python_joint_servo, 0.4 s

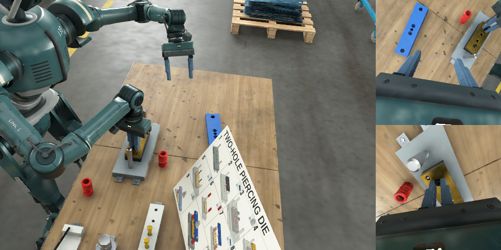R joints 65 18 -70 98 -112 104 166, 430 -32 72, 0 1 -100, -100 5 0, 11. L joints 71 65 -57 110 -85 76 -12, 482 233 212, 31 -44 -84, -81 -58 0, 72. Torso joints 377. Base. Camera 876 -784 925, -24 71 -66, 93 37 6
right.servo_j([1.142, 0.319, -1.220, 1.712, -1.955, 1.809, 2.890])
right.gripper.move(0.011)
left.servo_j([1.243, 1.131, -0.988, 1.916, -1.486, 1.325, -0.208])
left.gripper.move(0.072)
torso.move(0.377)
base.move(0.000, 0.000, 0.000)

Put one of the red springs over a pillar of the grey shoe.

right.servo_j([1.214, 0.342, -1.306, 1.708, -1.891, 1.745, 2.091])
right.gripper.move(0.026)
